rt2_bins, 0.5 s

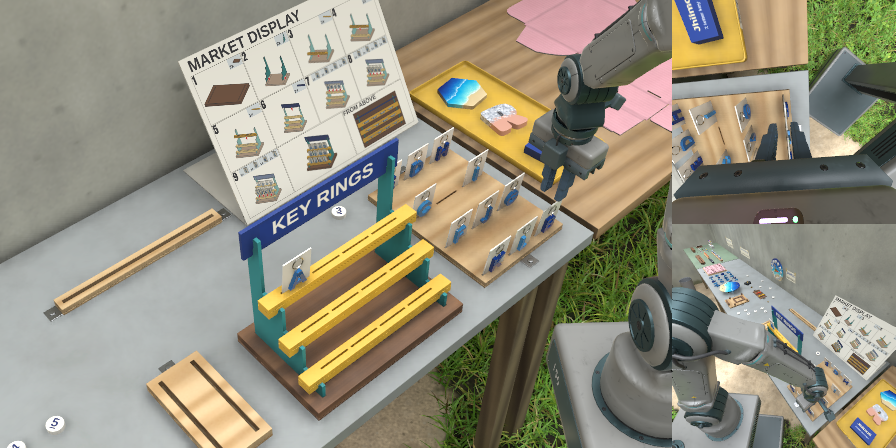R 129 -363 916, 4 -4 -100, -63 77 -6, 18. Base. Camera 516 672 1895, -2 -70 -71, -100 3 0

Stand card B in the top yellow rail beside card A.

0 124 126 119 128 128 128 213 128 128 128
